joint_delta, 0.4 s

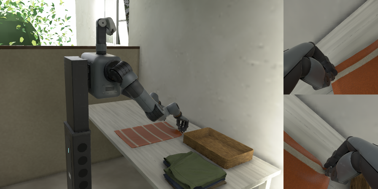R joints 31 28 -53 75 9 -50 58, 642 -126 843, 3 0 -100, 100 3 3, 0, tips 15 38 123, 24 51 125, 6 43 122, -13 48 121. L joints 38 31 -65 74 15 -48 66, 647 103 844, 2 -1 -100, -100 5 -2, 0, tips 14 -42 121, 23 -46 123, 6 -47 124, -13 -48 121. Torso joints 782. Base. Camera -474 -1333 1548, 51 82 -27, 85 -52 4

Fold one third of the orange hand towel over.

R454529512587441481531501t507535482i498475487m500494496r500501500 L459538514589437475537500t507472485i499516490m500507494r500496500 B500500500
